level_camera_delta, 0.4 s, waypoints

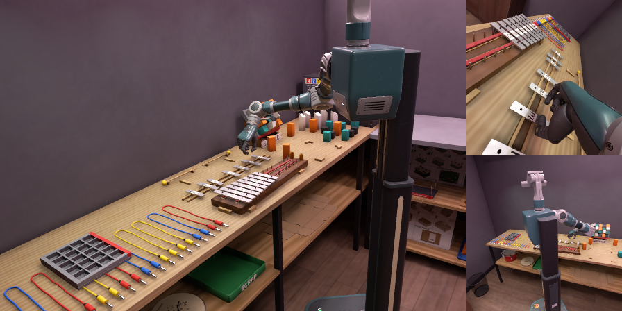R 41 611 1709, 0 100 -1, -62 -1 -78, 13, tips 17 27 107, 18 67 108, 6 43 74, -10 40 66, -22 39 59. Base. Camera 670, -2 34 94, 100 6 0

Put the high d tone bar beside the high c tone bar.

R509551501501500499500t500499500i500501500m500500500r500500499l500500500 B500500500
